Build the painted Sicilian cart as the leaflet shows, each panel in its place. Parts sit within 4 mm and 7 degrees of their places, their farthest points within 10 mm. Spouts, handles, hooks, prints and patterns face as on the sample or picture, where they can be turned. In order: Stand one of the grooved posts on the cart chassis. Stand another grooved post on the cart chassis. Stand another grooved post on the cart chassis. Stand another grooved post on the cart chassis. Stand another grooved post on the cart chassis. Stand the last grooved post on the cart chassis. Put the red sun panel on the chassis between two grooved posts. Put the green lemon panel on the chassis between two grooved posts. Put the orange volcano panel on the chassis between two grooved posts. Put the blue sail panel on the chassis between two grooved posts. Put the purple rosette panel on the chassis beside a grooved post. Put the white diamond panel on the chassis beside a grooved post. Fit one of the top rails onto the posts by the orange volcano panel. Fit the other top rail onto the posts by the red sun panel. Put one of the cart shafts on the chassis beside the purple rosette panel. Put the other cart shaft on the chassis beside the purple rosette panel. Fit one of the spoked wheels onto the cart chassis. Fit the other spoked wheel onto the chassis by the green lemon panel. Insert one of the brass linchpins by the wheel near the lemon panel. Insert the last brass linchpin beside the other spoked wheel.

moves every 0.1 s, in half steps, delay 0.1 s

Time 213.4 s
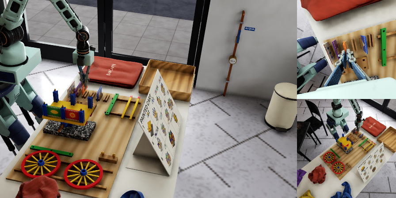C534 R432740636501600500598499479003e381602628

R506426449501540502500
R507434434501552502500
R510440425500560500500
R510442418500564500500
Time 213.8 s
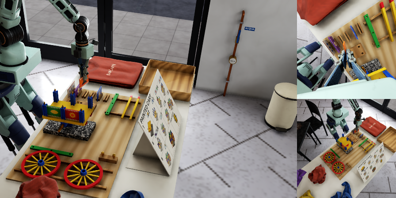C534 R434723622501600500583499444003e367596629

R509446416498566501500
R508450415498566501500
R508456415500566500500
R509462410500564500500
